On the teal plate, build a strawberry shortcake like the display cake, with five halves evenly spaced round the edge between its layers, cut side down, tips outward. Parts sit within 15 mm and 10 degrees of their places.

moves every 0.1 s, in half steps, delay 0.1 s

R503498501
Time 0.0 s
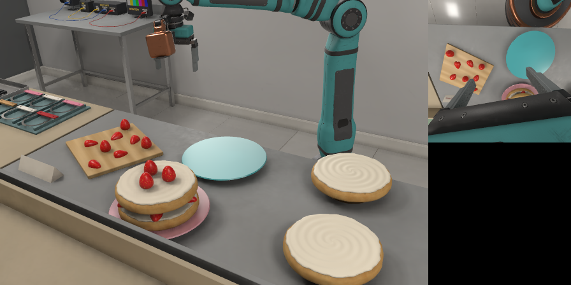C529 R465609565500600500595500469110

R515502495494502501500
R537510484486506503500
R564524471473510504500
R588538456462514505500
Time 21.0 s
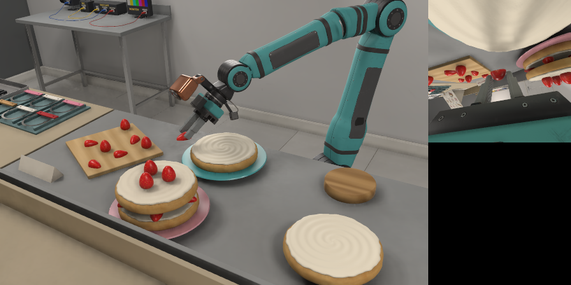C529 R472652536431565469541500409030

R539548474500508500500
R517538489
R507522496
hold
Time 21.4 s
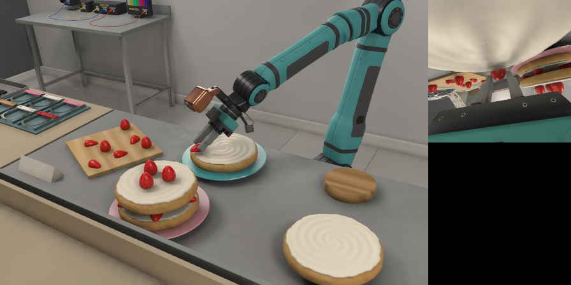C529 R478659531429565473536500407030

hold
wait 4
R499498503
hold
hold
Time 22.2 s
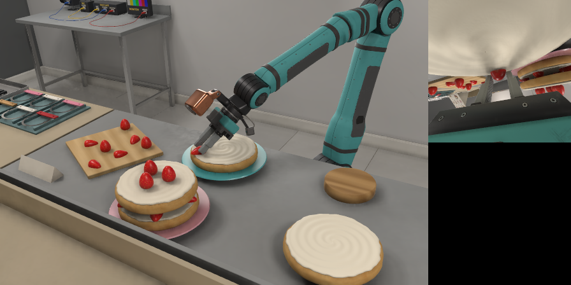C529 R479660531430565473536500407030

R499498503
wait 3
R502498504500500500511
hold
hold
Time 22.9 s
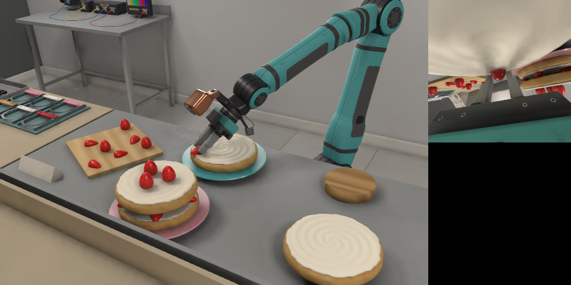C529 R478660531430566473536500407040

R501498502
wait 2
R489474505498498501500
R474454511
R437456522497498504500
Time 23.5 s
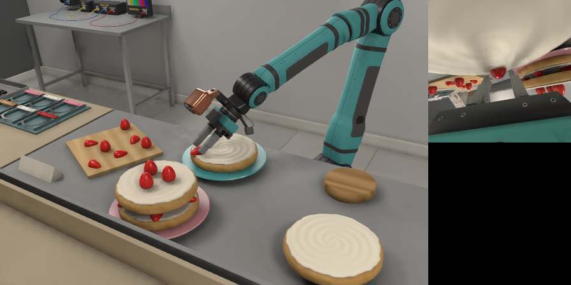C529 R477658532430565472537500407041

R403474535498498505500
R376492542498496505500
R365500547498496505500
R361502549497496508500
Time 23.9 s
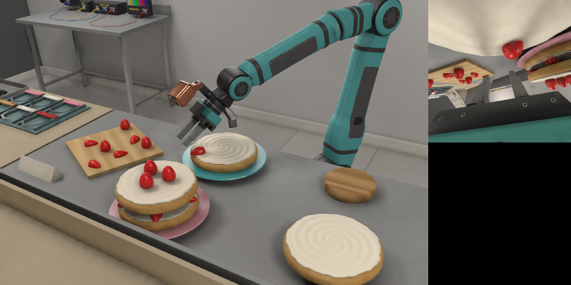C529 R460655537429564470539500408041

R360502551
R360504551497496508500
R359502550497496508500
R359504550497496508500
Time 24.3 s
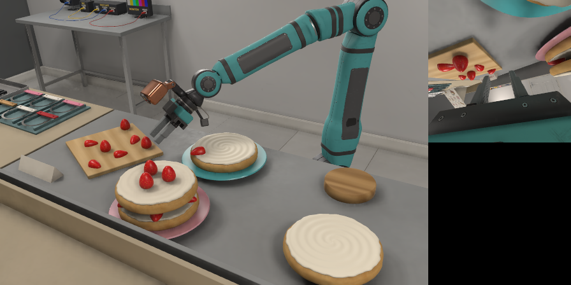C529 R439656545428561467541499409041

R365506547
R381514539499498507500
R404522527498498505500
R437518518
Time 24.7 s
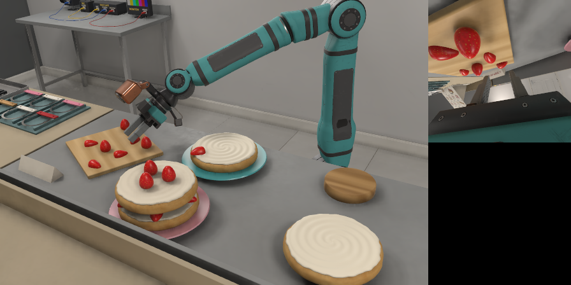C529 R419658551427558466542500409041

hold
hold
R499498503
hold
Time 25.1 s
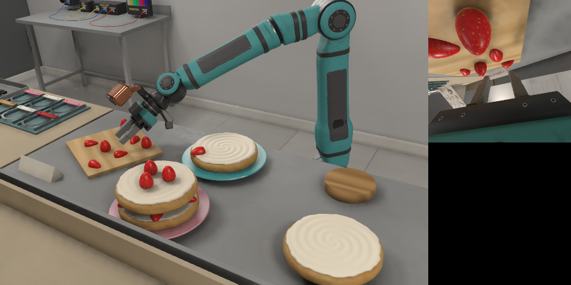C529 R415660552426558465543500410041

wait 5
R504496500
hold
hold
hold
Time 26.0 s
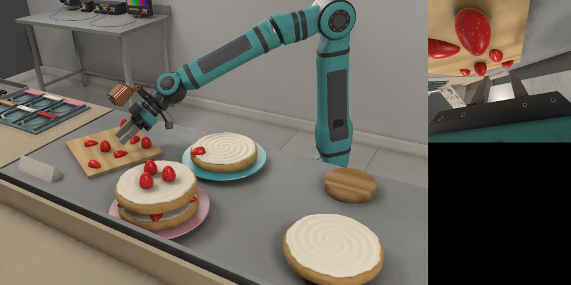C529 R415660552426558465543500410041

hold
R496514496
R489530492500498500500
R484544490
R482548491501496502500
